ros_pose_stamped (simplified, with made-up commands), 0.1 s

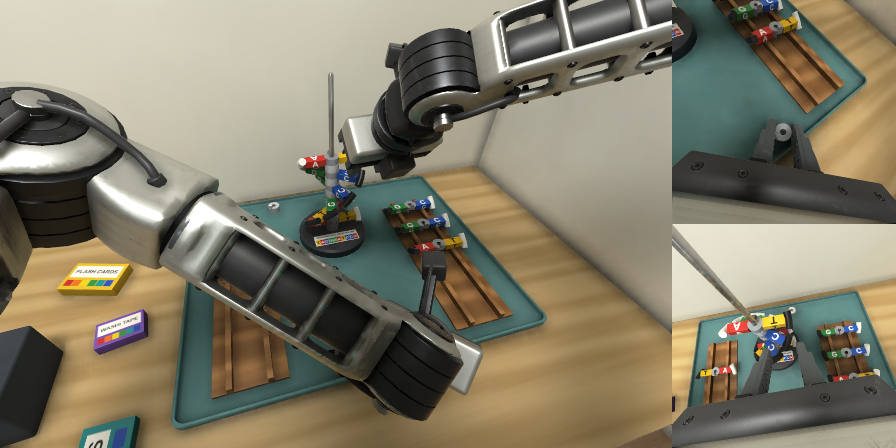R 507 -146 187, 64 7 -77, 11 -99 0, 34. L 309 -191 32, 46 -46 -76, -71 -71 0, 22. Base. Head -12 42. Camera 122 -17 429, 73 -16 -66, -21 -98 0
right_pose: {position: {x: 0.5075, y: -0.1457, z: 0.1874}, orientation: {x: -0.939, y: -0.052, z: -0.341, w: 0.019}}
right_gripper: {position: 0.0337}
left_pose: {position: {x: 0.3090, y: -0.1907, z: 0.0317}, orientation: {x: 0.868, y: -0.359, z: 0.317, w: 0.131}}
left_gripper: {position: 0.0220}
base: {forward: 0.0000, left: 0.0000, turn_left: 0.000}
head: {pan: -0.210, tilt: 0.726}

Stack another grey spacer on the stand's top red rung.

right_pose: {position: {x: 0.5043, y: -0.1585, z: 0.1784}, orientation: {x: -0.931, y: -0.130, z: -0.338, w: 0.047}}
left_pose: {position: {x: 0.3090, y: -0.1907, z: 0.0328}, orientation: {x: 0.868, y: -0.359, z: 0.316, w: 0.131}}
left_gripper: {position: 0.0000}
base: {forward: -0.0001, left: 0.0000, turn_left: 0.000}
